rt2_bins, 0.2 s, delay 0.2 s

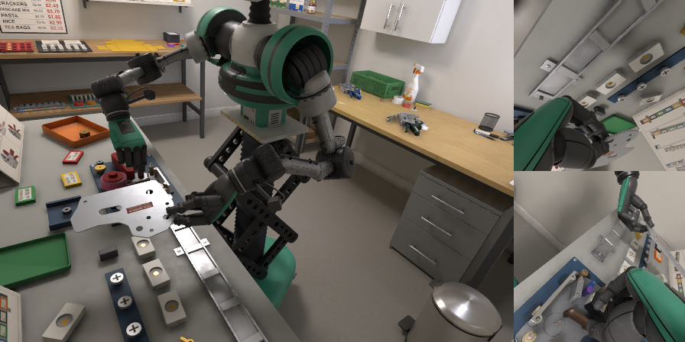R 424 61 73, 0 -1 -100, -12 99 -1, 7, tips 15 31 124, 16 62 126, 6 44 75, -10 40 66, -22 39 60. L 431 350 127, 98 -16 9, -6 19 98, 0, tips 15 -42 124, 22 -53 125, 6 -53 125, -10 -43 56, -22 -42 51. Base. Camera 598 837 537, -52 -69 -51, -83 55 10

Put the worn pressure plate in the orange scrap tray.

0 127 127 114 128 128 128 238 128 128 128 128 128 128 128 128 128 128 128 128 128 128 128 128 128 128 128 128 128 255 128 128 128 128 128 128 128 128 128 128 128 128 128 128 128 128 128 128
